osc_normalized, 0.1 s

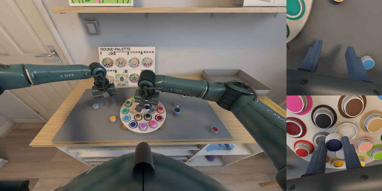R 454 -21 898, 20 -3 -98, 17 99 0, 28. L 492 202 889, -1 1 -100, -25 97 1, 42. Base. Head 0 43. Camera 112 0 1306, 73 0 -68, 0 -100 0

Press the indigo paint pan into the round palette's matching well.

[-0.097, 0.091, -0.004, 0.000, 0.000, 0.000, 1.00, 0.015, 0.118, -0.008, 0.000, 0.013, -0.032, 0.24, 0.000, 0.000, 0.000, 0.000, 0.000]
